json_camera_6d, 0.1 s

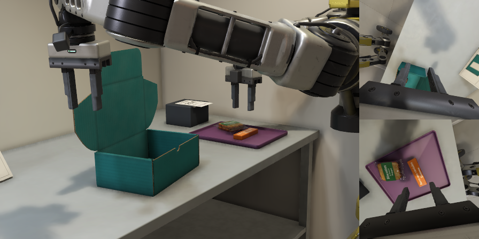R 199 -44 1480, 2 97 22, 66 15 -74, 52. L -186 -32 928, 4 96 29, -93 -6 36, 44. Base. Camera 406, -3 -97 -23
{"right": {"position": [0.199, -0.044, 1.480], "rotation": [0.753, -0.163, 0.637, 0.657, 0.152, -0.738], "gripper": 0.052}, "left": {"position": [-0.186, -0.032, 0.928], "rotation": [-0.361, 0.286, -0.888, -0.932, -0.065, 0.358], "gripper": 0.044}, "base": [0.000, 0.000, 0.000]}

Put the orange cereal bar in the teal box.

{"right": {"position": [0.208, -0.018, 1.495], "rotation": [0.619, -0.193, 0.761, 0.785, 0.118, -0.608], "gripper": 0.052}, "left": {"position": [-0.186, -0.032, 0.929], "rotation": [-0.361, 0.286, -0.888, -0.932, -0.065, 0.358], "gripper": 0.044}, "base": [0.000, 0.000, 0.000]}
